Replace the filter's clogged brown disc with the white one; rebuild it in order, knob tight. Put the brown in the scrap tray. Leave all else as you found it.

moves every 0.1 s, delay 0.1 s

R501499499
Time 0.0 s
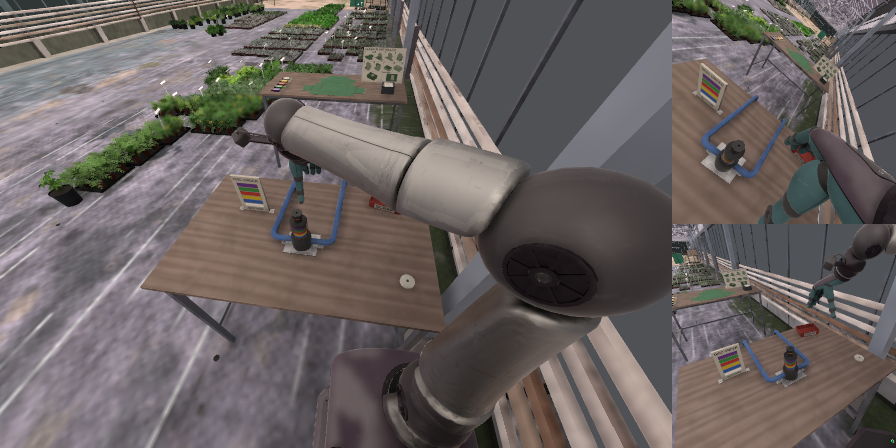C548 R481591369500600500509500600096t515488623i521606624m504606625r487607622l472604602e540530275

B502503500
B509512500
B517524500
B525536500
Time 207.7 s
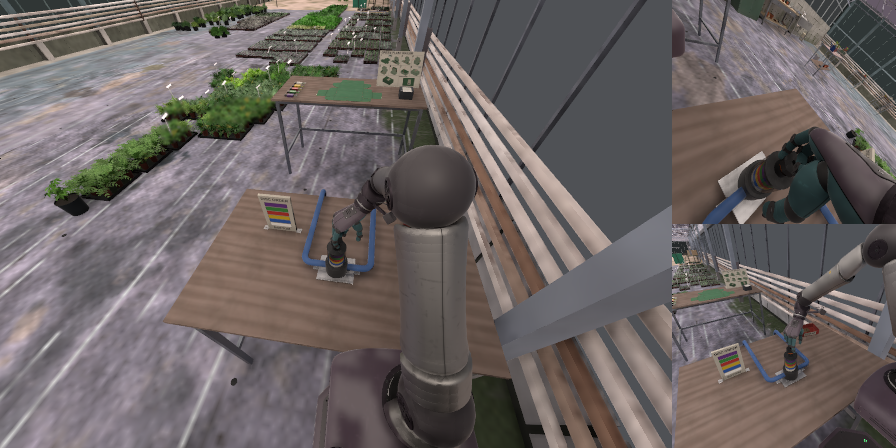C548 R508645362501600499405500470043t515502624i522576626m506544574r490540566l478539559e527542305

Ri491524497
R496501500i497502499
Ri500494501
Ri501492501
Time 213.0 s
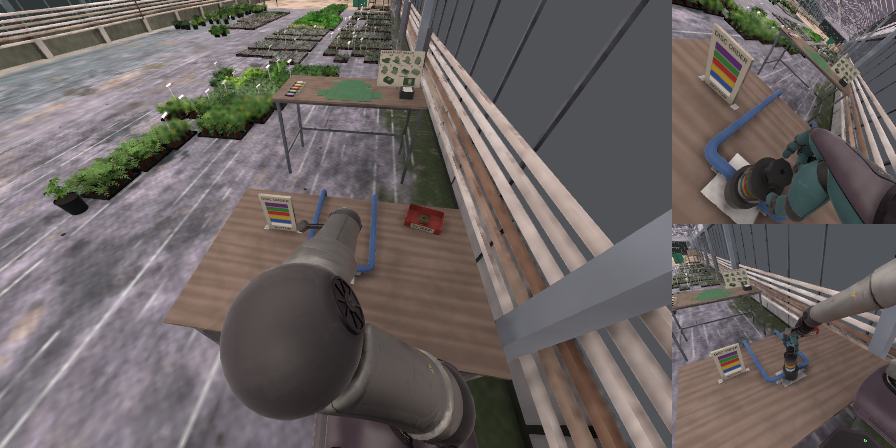C548 R502645363501600500501500600035t515512624i515581625m506544573r490541564l478540557e492543264

Rr500500501l501500501e466528492
Rr500500501e465532493
Re463536494
Rl500499501e463540495
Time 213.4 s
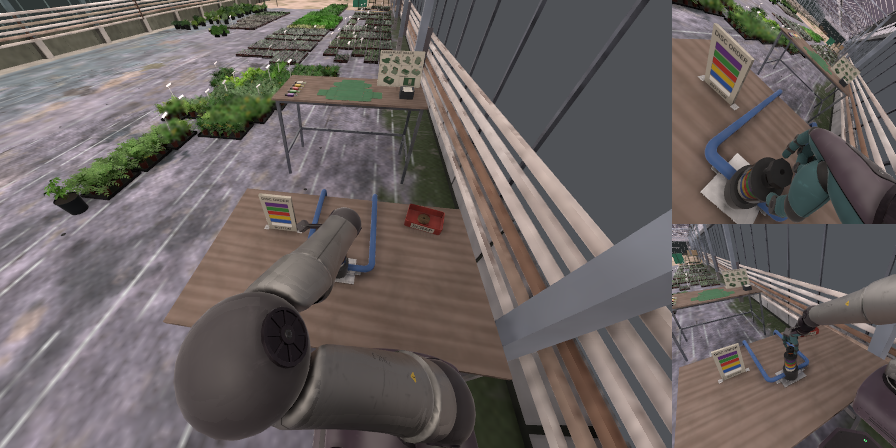C548 R502645363501600500501500600035t515512624i515581625m506544574r490541566l479540559e482552261

Re463544496
Re465548497
Re466552499
Re469555501
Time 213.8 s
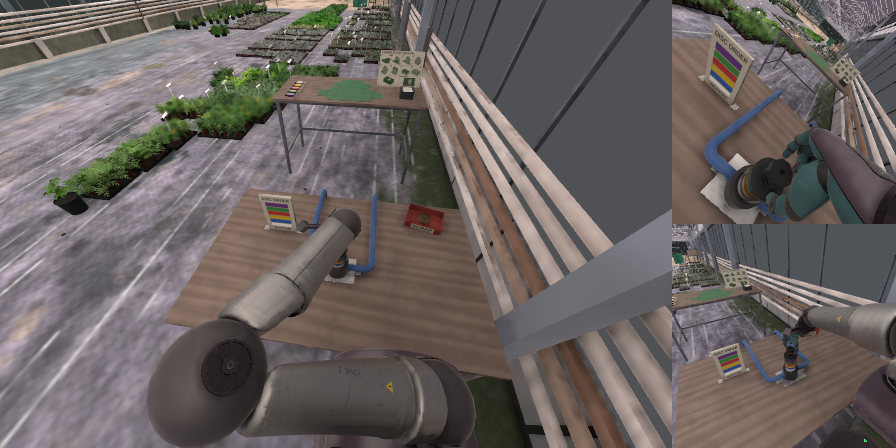C548 R502645363501600500501500600035t515512624i515581625m506544574r490540566l479539560e470565260

Re471557503
Re475559506
Re478561508
Re482561510
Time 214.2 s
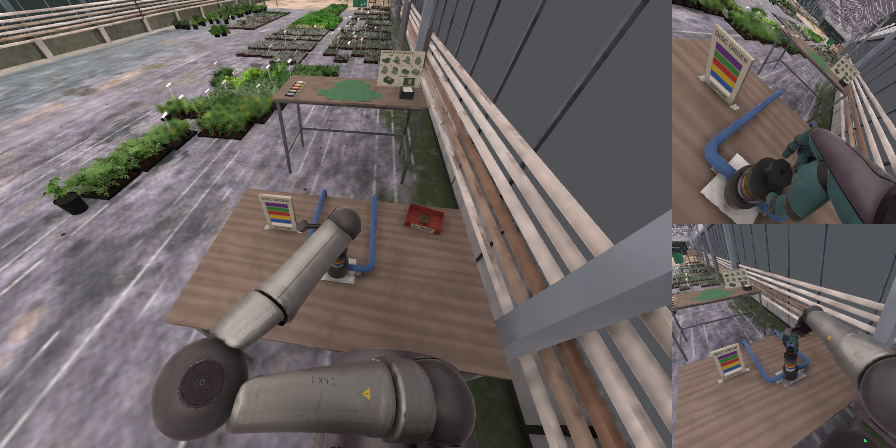C548 R502645363501600500501500600035t515512624i515581625m506544574r490540566l479539560e461583260

R501497499t500492500i499508500e487554510
R501492499t500487500i499513500e493535508
R501484498i500511500e498514504
R502472497e501495501
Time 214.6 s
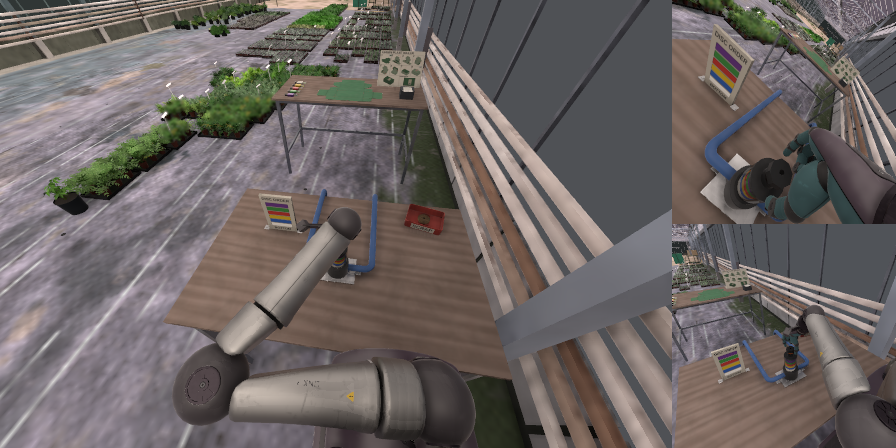C548 R503644363501600500501500600045t515506624i515588625m506544574r490540566l479539560e456600263

R503461494e503485499
R505452491
R505448487
R506448484
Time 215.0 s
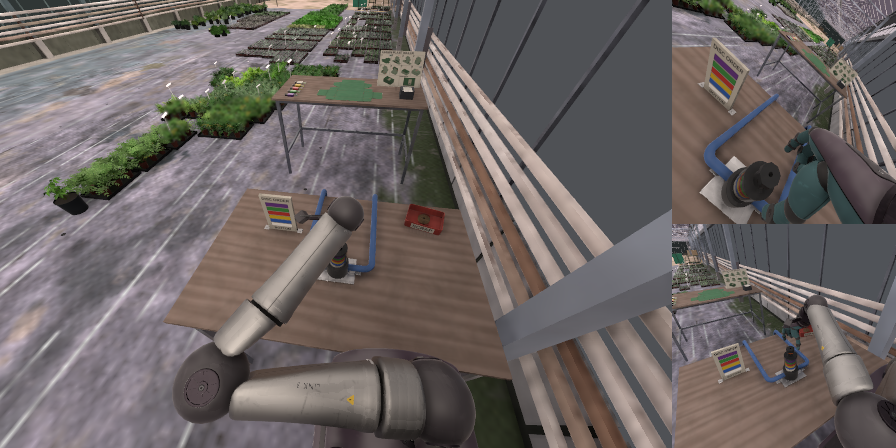C548 R503634362501600500501500600054t515499624i515594625m506544574r490540566l479539560e456597263

R506453484
R506463487
R505474490
R504485494
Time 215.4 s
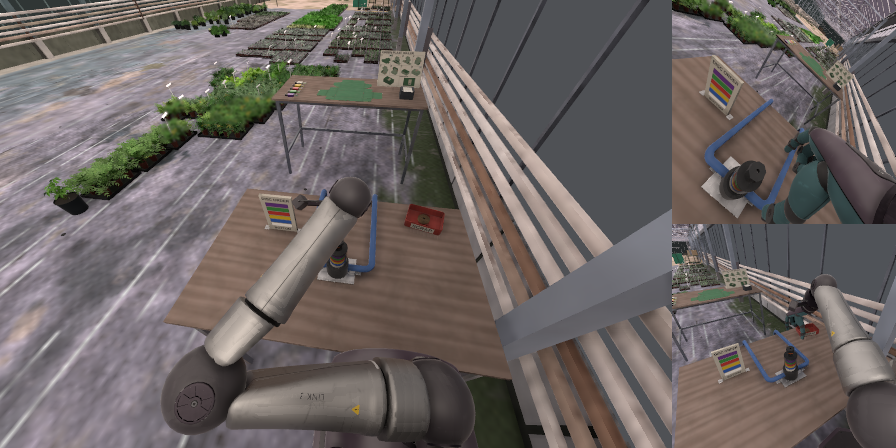C548 R504619357500600500501500600054t515499624i515594625m506544574r490540566l479539560e458590261

hold
hold
hold
hold
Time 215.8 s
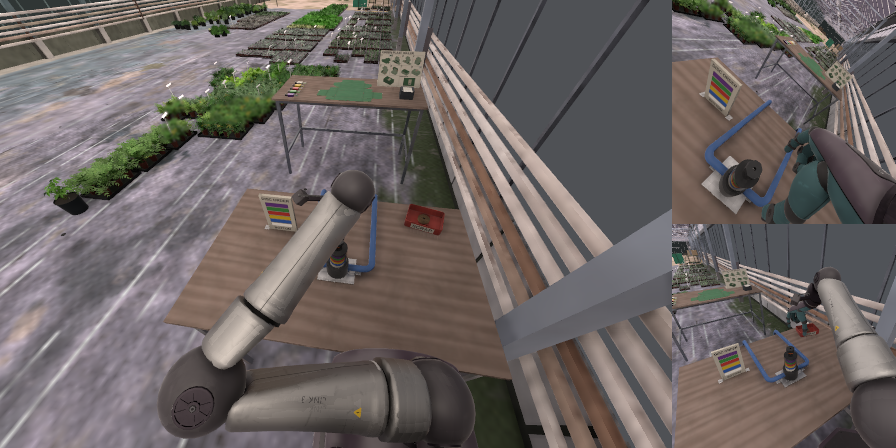C548 R505615356501600500501500600054t515499624i515594625m506544574r490540566l479539560e458588260

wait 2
R501500500500497500500t500511501i500492500
R500502500500493500500t500513501i500488500
R500504501500488500500t500505500i500497500
R500506501500483500500t501514499i501488500m500500498r500500498l500501498
R501507502500479500500t501502500i500497500m499500500r500499500l500501500
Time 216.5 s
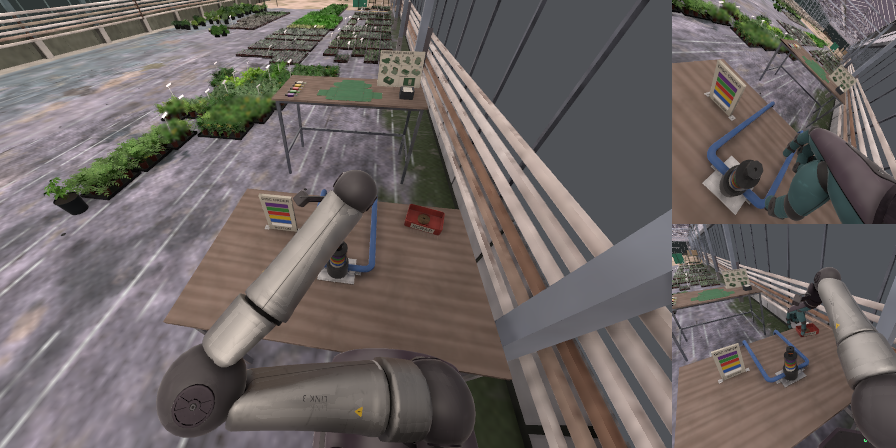C548 R505616356501600500495500600039t515510625i515585625m506544574r490540566l479539560e459586261

R500507502500477501500t500499500i500499500
R501508502500476501500t499497500i499502500m500500501r500500501
R500508502500475500500t500499500
R500508502500475500500t500501500
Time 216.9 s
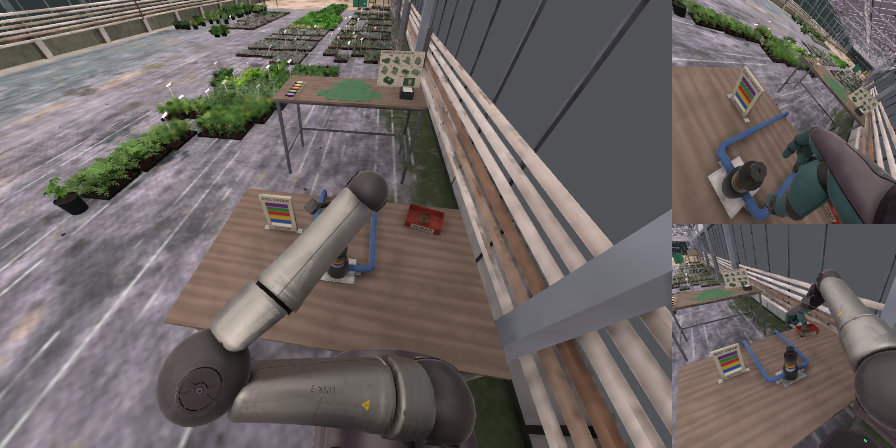C548 R505618357500600500471500596037t515511624i515582626m506544574r490540566l478540560e462579263

R500508502501475500500e514480518
R500508502500475501500e514481520
R500508502500475501500
R500508502500474501500
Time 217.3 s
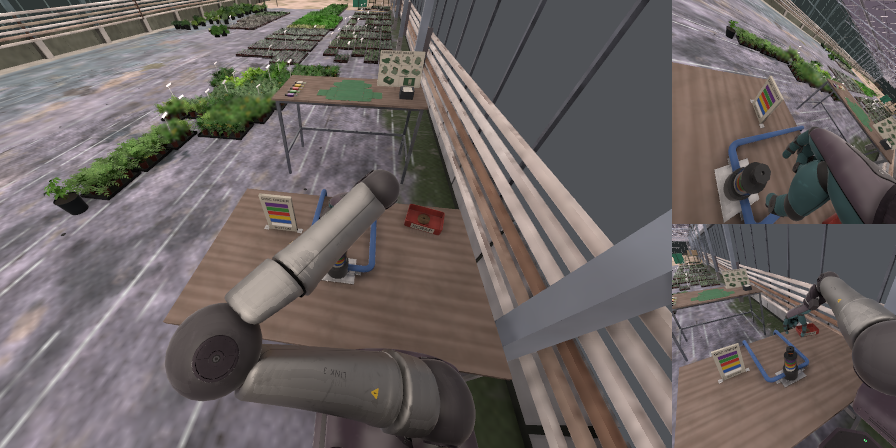C548 R504621358501600500446500584035t515512624i515582626m506544574r490540566l478540560e467571269

R500508502500474500500
R500508502501475500500
R500508502500475500500
R500508501500475501500
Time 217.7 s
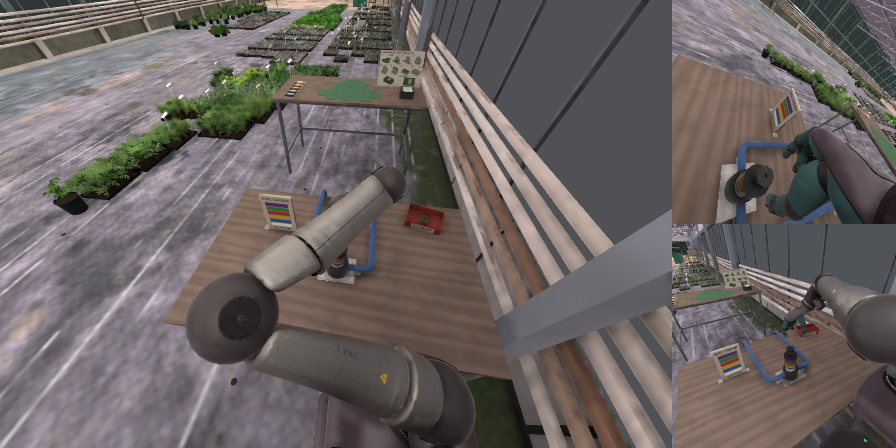C548 R504624359501600500424501565035t515512624i515582626m506544574r490540566l478540560e472566276

R501508501500475500500
R501508502500475501500
R500508502500475500500e510499524
R500508502500475500500e509501524
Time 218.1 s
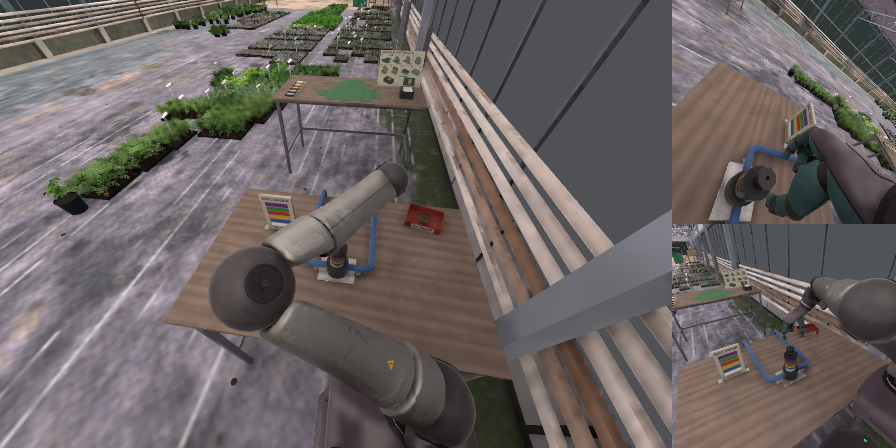C548 R503626360501600500409500542035t515512624i515582626m506544574r490540566l478540560e477563283

R500508501500475500500e510501522
R500508501500475501500e516493519
R500508501500475501500e520489518
R500507502500475501500e524485516
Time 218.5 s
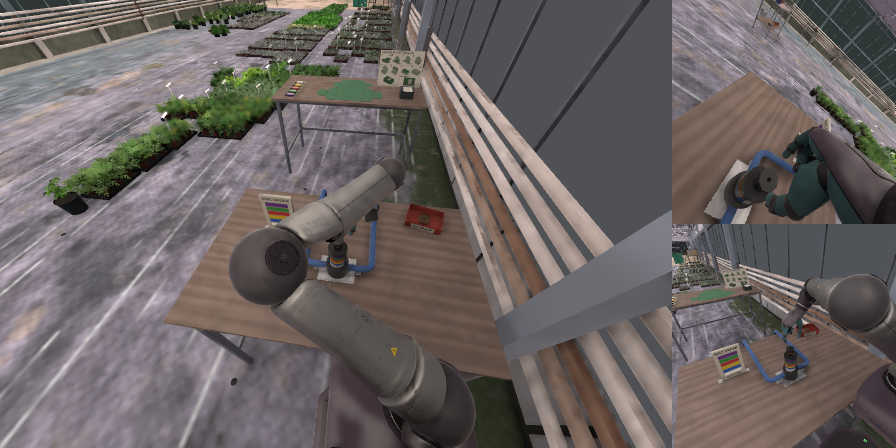C548 R503629360501600500401501515035t515512624i515582626m506544574r490540566l478540560e480562290

R500507502500475500500e522487516
R500507502500475500500e523487515
R500508501500475500500e519492516
R500508501500475500500e516496516
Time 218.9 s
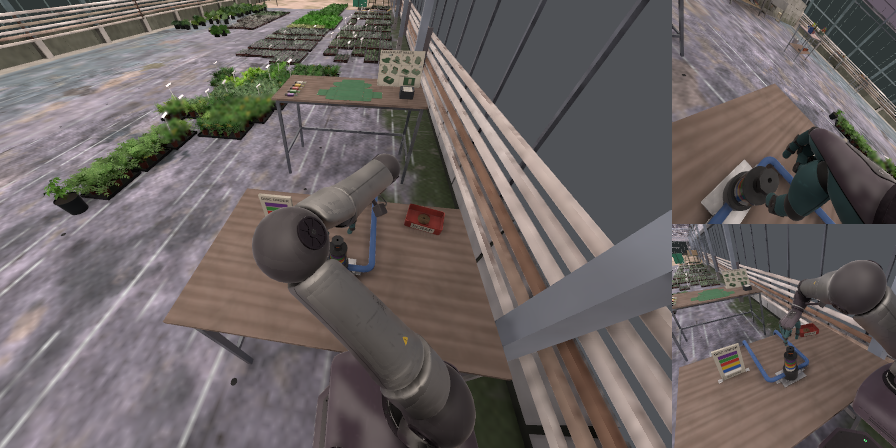C548 R503632361500600500401500487035t515512624i515582626m506544574r490540566l478540560e487558296

R500508501500475500500e516497515
R500508502500475500500e513500515
R500508502500475501500e513501515
R500507502500476501500e513501514
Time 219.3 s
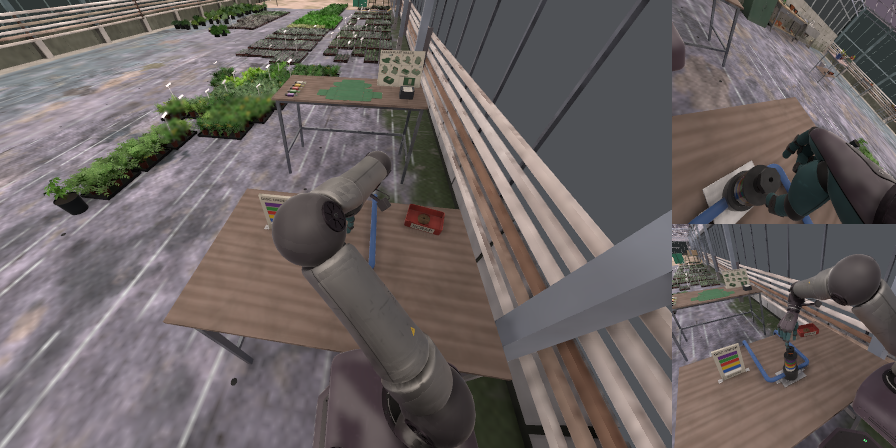C548 R502635362501600500408500460035t515512624i515582626m506544574r490540566l478540560e493557300

R500507501500478500500e509503513
R500505501500482500500
R500504500500486500500
hold
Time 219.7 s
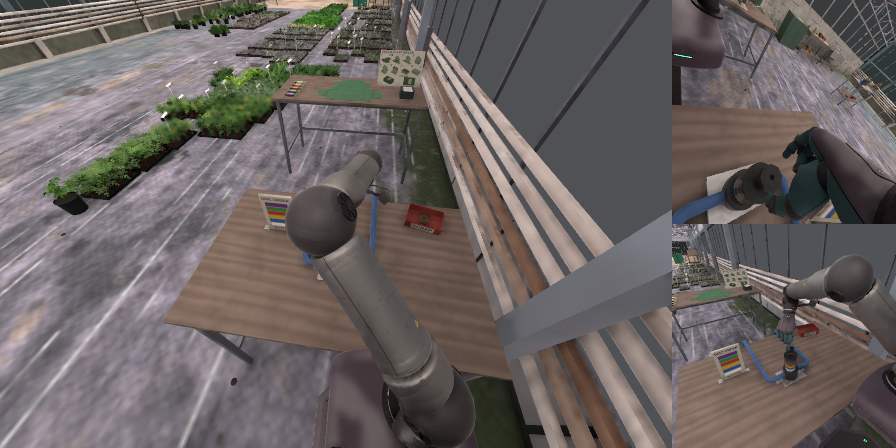C548 R502637363500600500421500439035t515512624i515582626m506544574r490540566l478540560e496557304

hold
hold
R501500499500499500500
hold
hold
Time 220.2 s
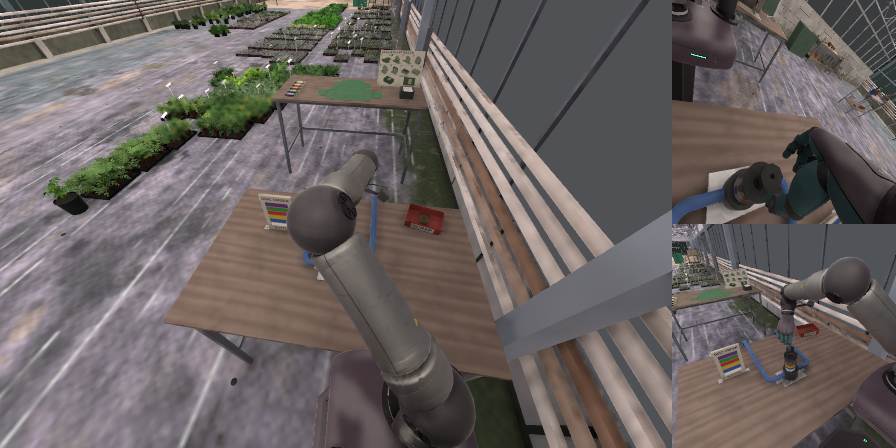C548 R502638363500600500426500433035t515512624i515582626m506544574r490540566l478540560e496558306

R501499499
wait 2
R502506498t500503500i500497500
R502513498t501511499i501489499m500500498r500500498l501500498
R502518498t500504500i500496500m499500500r499500500l501499500
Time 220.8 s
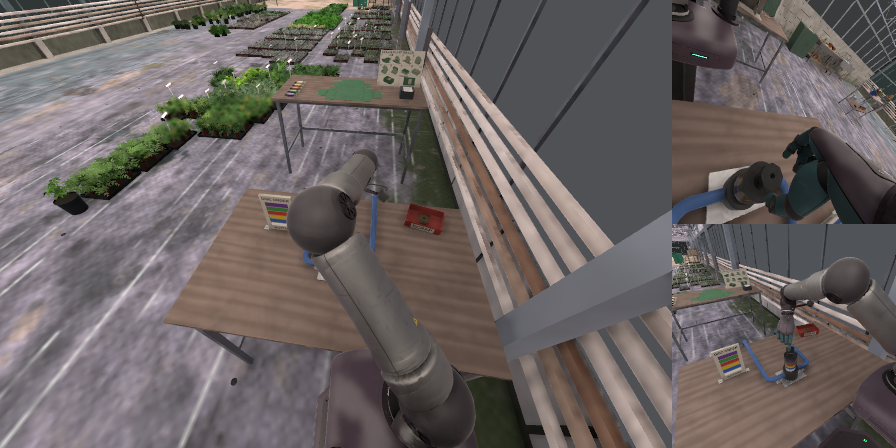C548 R502639363500600500426500433035t515512624i515581626m506544574r490540566l478540560e496558306

R502519499t500499500i500501500m500500501r500500501
R502514499m500500501r500500501
Ri500503500
hold
